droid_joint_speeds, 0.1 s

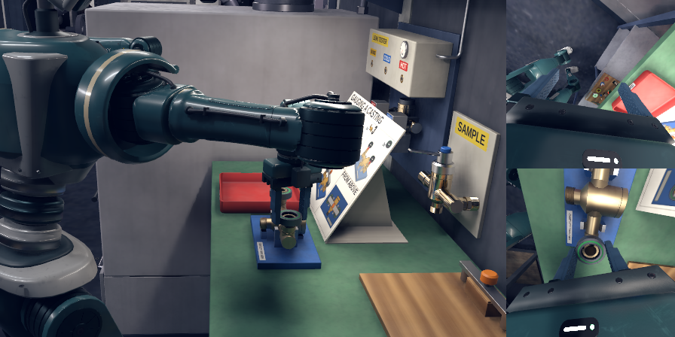R joints 99 79 -109 127 -94 81 163, 339 -321 102, -1 0 -100, 91 -42 -1, 51. L joints 92 49 -86 122 -85 95 -44, 370 170 174, -2 1 -100, 89 -46 -2, 110. Torso joints 436. Base. Camera -455 -892 545, 72 61 -33, 65 -76 3

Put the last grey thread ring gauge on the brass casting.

[-0.01, 0.04, 0.01, 0.02, -0.01, -0.03, -0.03, 0.41, 0.00, 0.00, 0.00, 0.00, 0.00, 0.00, 0.00, 0.00, 0.000, 0.000, 0.000, 0.00]
